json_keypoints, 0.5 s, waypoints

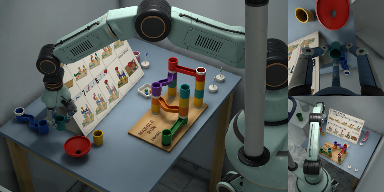R 529 370 105, 0 1 -100, 70 72 1, 27, tips 0 -23 145, 18 11 145, -18 11 145. Base. Camera -413 1120 1202, 47 -60 -65, -80 -61 -1
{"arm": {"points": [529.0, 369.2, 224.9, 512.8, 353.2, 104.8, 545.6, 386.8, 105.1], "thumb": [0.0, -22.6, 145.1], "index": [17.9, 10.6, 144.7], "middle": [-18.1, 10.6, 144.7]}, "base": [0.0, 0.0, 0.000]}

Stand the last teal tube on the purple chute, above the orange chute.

{"arm": {"points": [496.4, 312.0, 315.1, 486.0, 300.3, 195.1, 506.5, 324.8, 195.2], "thumb": [0.0, 5.9, 128.8], "index": [-15.2, -9.3, 119.6], "middle": [15.8, -8.7, 119.7]}, "base": [-0.2, -0.1, 0.000]}
